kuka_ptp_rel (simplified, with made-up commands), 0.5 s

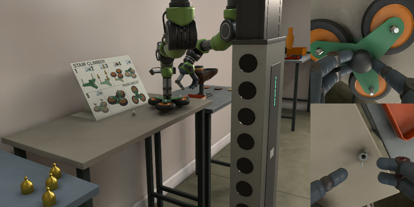R joints 33 -9 91 40 -89 78, 370 -321 53, 0 1 -100, -40 -92 -1, 39, tips 0 -28 130, 12 27 131, -12 28 131. L joints -48 -5 91 7 -47 167, 345 -85 73, -1 3 -100, 54 -84 -3, 26, tips 0 22 145, 12 -22 146, -12 -21 146. Torso joints 820. Base. Camera -470 1143 398, 57 -79 -24, -81 -58 -4

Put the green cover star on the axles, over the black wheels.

R: PTP_REL {A1 -0.44, A2 1.60, A3 -7.56, A4 -0.18, A5 5.48, A6 -3.18}
R: GRIP(29.5)
R: SET_thumb({thumb_x 0.0, thumb_y 4.3, thumb_z -2.2})
R: SET_index({index_x 0.0, index_y -3.9, index_z -2.0})
R: SET_middle({middle_x 0.0, middle_y -2.4, middle_z -2.1})
L: PTP_REL {A1 0.04, A2 0.03, A3 -0.03, A4 0.04, A5 -0.02, A6 -0.05}
L: GRIP(11.2)
